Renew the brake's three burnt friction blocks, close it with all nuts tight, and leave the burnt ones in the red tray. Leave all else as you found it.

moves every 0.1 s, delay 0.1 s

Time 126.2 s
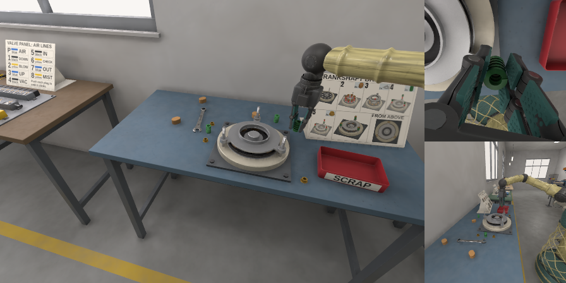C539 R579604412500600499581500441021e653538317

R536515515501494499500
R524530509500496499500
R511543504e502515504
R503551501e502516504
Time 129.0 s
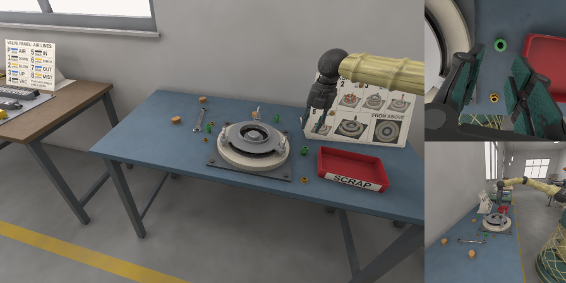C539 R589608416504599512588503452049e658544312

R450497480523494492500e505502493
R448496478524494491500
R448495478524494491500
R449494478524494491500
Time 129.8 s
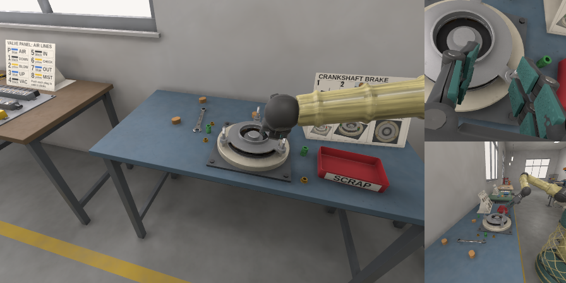C539 R548603398520567572595504470049e649531320

R459495483518497491500e446470540
R468505488514497493500
R483524496509498496500
R495540502e474515529
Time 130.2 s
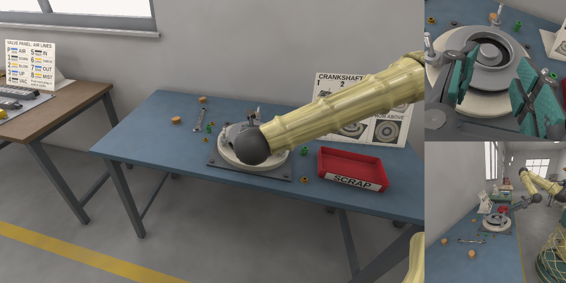C539 R533603392522544587597500475049e627519336

R501550506e482524527
R502551506500500500500e484527526
R501542504e487523520
R500527502e491516513
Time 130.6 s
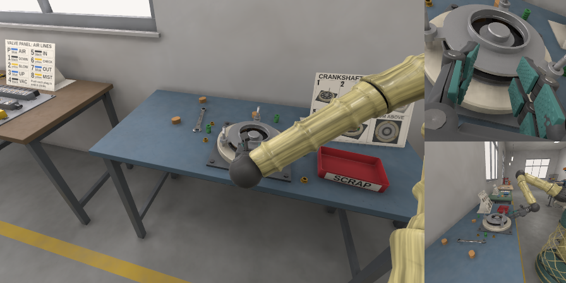C539 R533624394523543588597500475049e617527349

R500512501
R501503500
hold
hold
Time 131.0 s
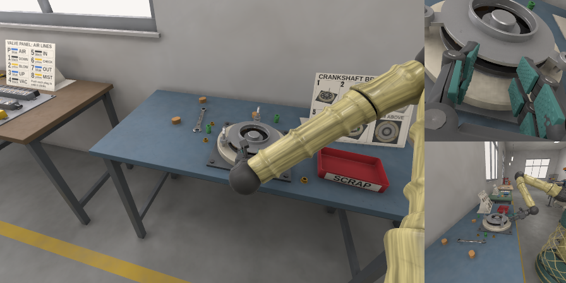C539 R533629395523543588597500475049e614531352

R499500500
R500500500
hold
hold
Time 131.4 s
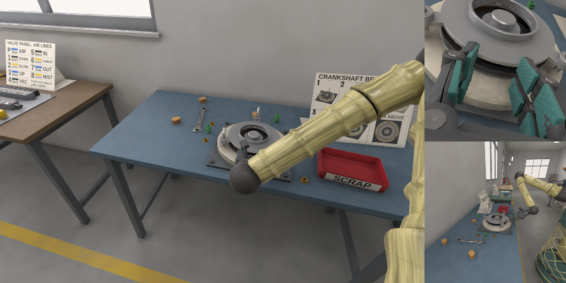C539 R533629395523543588597500475049e615531352

hold
R501502504
R502503508
R503503509
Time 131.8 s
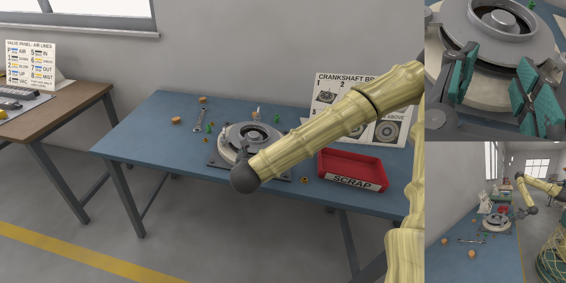C539 R534630396523543588597500475049e615531352

R502503509
R501503508
R501503507
R501503506
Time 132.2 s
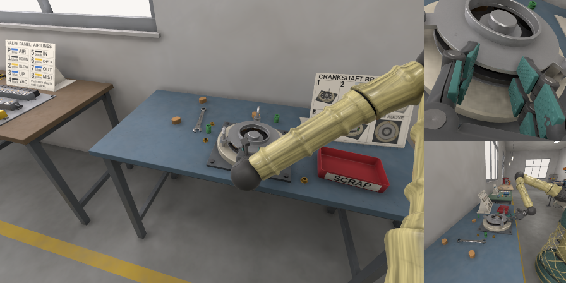C539 R534631400523542588597500475049e615532352

R502503506e502504500
R502503505e501504500
R502501504e502501499
R501499503e501499498
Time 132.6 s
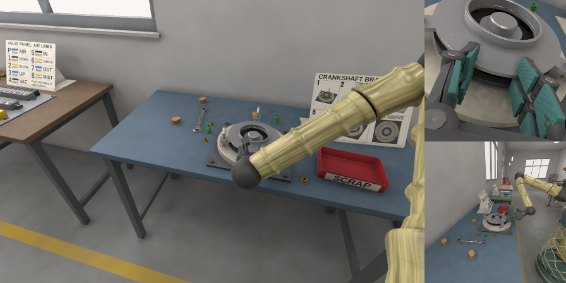C539 R535631401522542588597500475049e616533352

R501496502e502497497
R500493502501500499500e501497498
R500491502503500499500
R500491501506500498500
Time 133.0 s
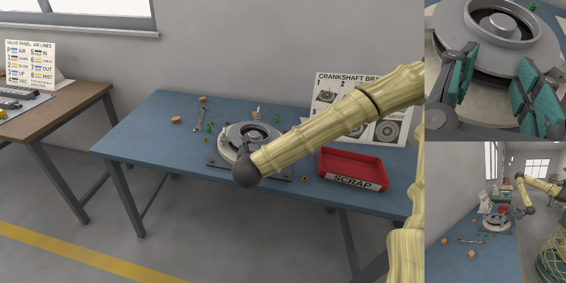C539 R535630401522543588597500475049e617532351

R500492502508500497500
R500494502507500498500
hold
hold
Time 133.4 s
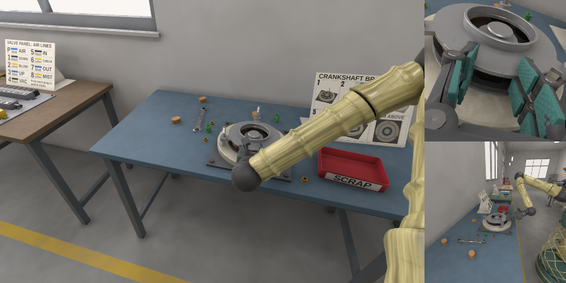C539 R535629401523536591597500475049e614532352

R499496503506500498500e484494507
R499497503511500497500e473494513
R499498504513500496500e460488516
R501499505513500496500e444477516
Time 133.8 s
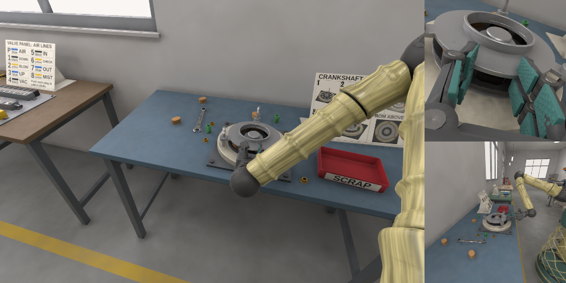C539 R535629401524527593597500475050e609531355

R501498506512500497500e439474514
R501497508510500497500e446479510
R502497510508500498500e461486506
R502497511506500498500e474492504
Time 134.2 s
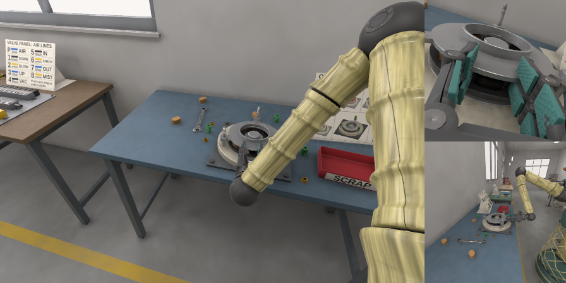C539 R535630403524512596597500476050e587522361

R502497512504501499500e481494502
R502497515504501499500e484494502
R503497515504500499500e486495501
R503497513504500499500e485495501
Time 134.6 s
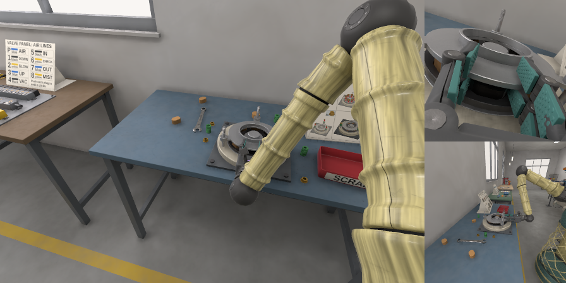C539 R536630407525507597597500475049e577520363

R502497509505500498500e479498503
R500496506507500498500e474500504
R500495503509500497500e473503506
R500494501510500497500e475505506
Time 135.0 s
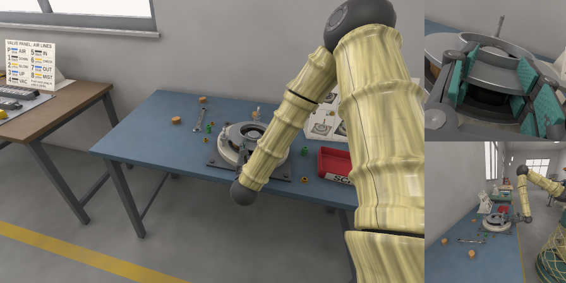C539 R537630409525499597597500475049e569520364

R500493501509500498500e477503505
R500489500508500498500e476500502
R499484500508500498500e472492498
R499479500e468484493
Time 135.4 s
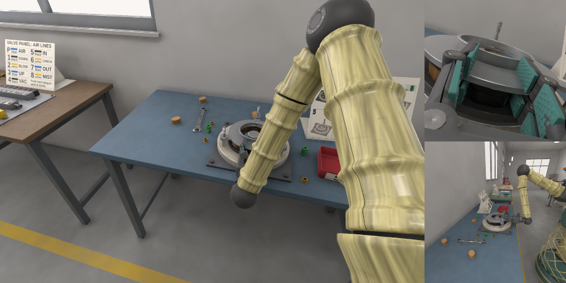C539 R537630408525494597597500475049e560520365

R499473500e467477489
R499468500e467473485
R499467500e466473483
R499468500e465476483
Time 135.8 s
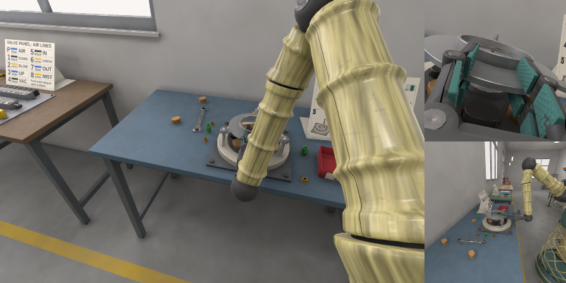C539 R537620408525494597597500475049e549508359

R499472500e464481484
R499477500e465488487
R499485500e474497495
hold
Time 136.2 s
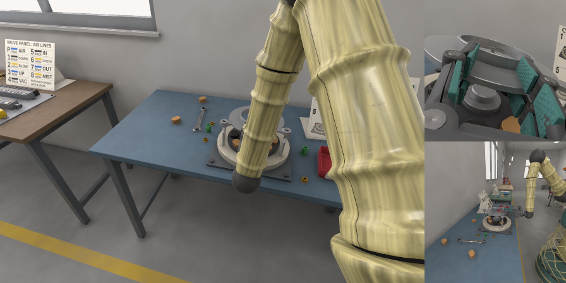C539 R537611409525494597597500475049e538496350

hold
hold
hold
R499486499e481498495
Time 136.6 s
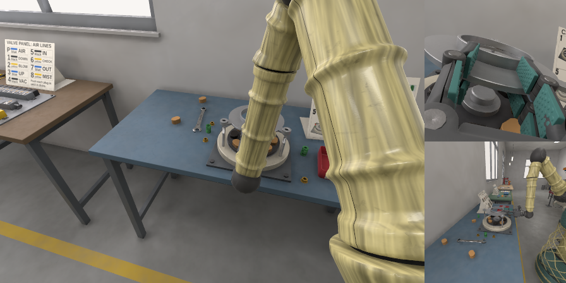C539 R536611409525493597597500475049e536496349

R497479499e466490485
R487475497e449489479
R476477494e450492480
R461485492e458499486
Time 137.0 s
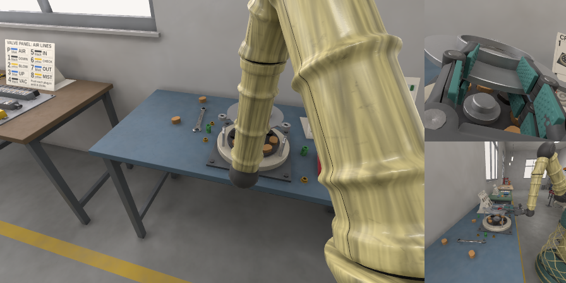C539 R533605408525494597597500475049e525490342

R451492491506500498500e463506492
R447496490506500498500e464510495
R446495490e464510494
R444496490e464511493
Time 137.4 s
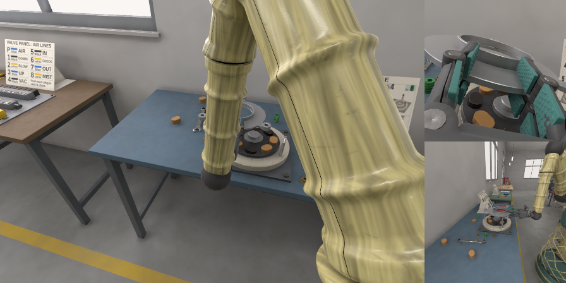C539 R513603404527493596596500473049e512488336

R444495490e468511495
R446496490e476513500
R447496490e474513499
R447497491e468514494
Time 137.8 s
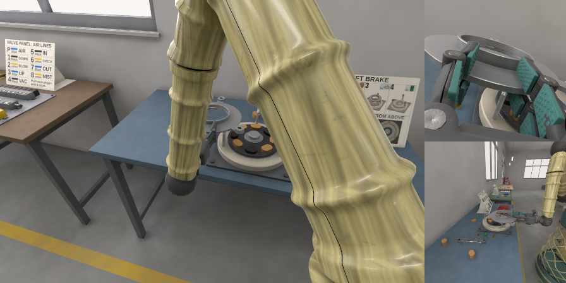C539 R489604400527493596596500473049e502491334

R446498490e464515492
R446504490506499499500e462520494
R449511491e460526496
R455521492e462534503
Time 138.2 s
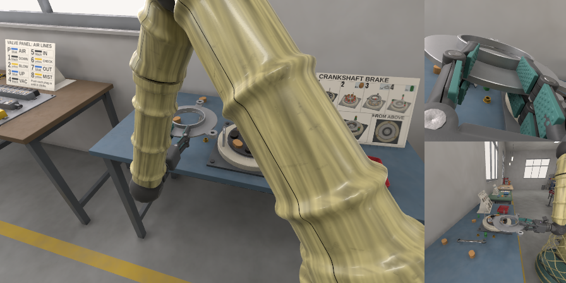C539 R467606396527493596596500473049e492496332

R461530492e474545519
R470538494e477551523
R480545496e473552516
R488548497e471552511
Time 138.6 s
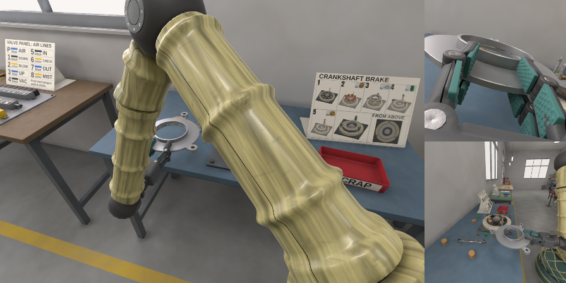C539 R451622393527492596596500473049e482512338

R494548497e474552509
R499542499e479545507
R501533500504500498500e484537505
R501520499e488527502
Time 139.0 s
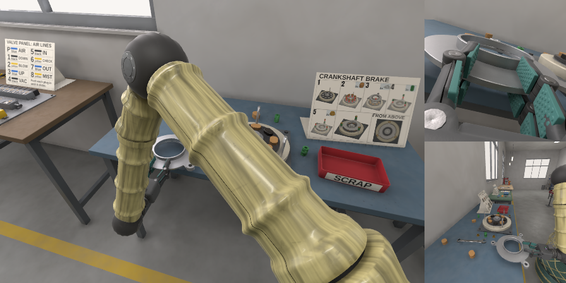C539 R448642392526493596596500474049e473532343

R501512498
R501505499504500499500
R500501500502500500500
R500500500500500500500
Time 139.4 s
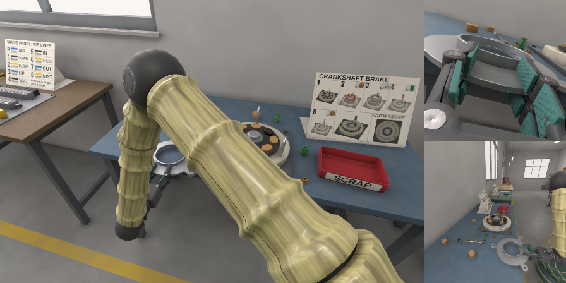C539 R449648392527494596596500473049e472538345

R501501500498500500500
R501501500497500501500
R501500499497500501500
R501501500
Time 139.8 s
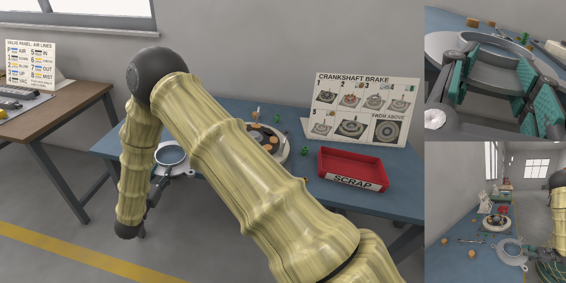C539 R448649393527499596596501473049e473538346

hold
hold
hold
R500501499
